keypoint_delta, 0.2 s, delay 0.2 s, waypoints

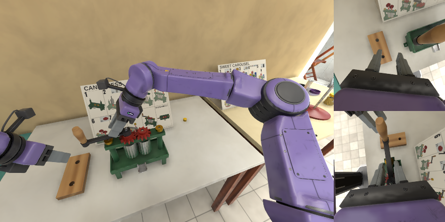R -178 313 310, -56 81 -20, -33 0 94, 28. L -340 357 237, 9 89 45, 98 0 -19, 42. Base. Camera 539, 0 60 80, 100 0 0

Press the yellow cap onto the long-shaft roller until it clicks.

R519452517487500520502500524 L500500499 B500500501
